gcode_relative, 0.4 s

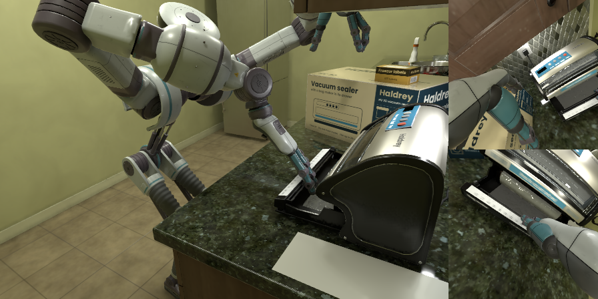R 618 -249 52, -32 0 -95, 95 -1 -32, 37, tips 72 128 92, 38 180 116, 6 190 125. L 691 67 363, 0 0 -100, -100 0 0, 119, tips 21 14 152, 30 -130 154, 6 -130 154. Camera 968 -957 452, -54 75 -38, 83 56 -6

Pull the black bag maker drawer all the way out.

T1 G91 G1 X-39.0 Y0.8 Z3.3 A-0.2 B1.9 C0.0 S34.4
T1 M100 (index) 0.7 -2.5 1.8
T2 G91 G1 X0.0 Y0.2 Z0.0
